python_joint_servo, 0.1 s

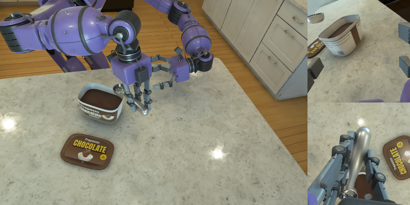R joints 79 100 -28 91 94 -95 42, 595 -471 186, 25 -4 -97, -42 -91 -7, 25. L joints 110 23 -72 51 -22 83 -99, 529 -258 101, -69 -69 -22, -68 72 -10, 128. Torso joints 377. Camera 805 -908 741, -22 63 -75, 88 46 13
right.servo_j([1.385, 1.748, -0.489, 1.582, 1.644, -1.655, 0.733])
right.gripper.move(0.025)
left.servo_j([1.914, 0.393, -1.250, 0.887, -0.386, 1.445, -1.734])
left.gripper.move(0.128)
torso.move(0.377)

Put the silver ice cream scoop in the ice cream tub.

right.servo_j([1.234, 1.956, -0.480, 1.725, 1.808, -1.412, 0.621])
right.gripper.move(0.013)
left.servo_j([1.914, 0.396, -1.250, 0.892, -0.386, 1.442, -1.734])
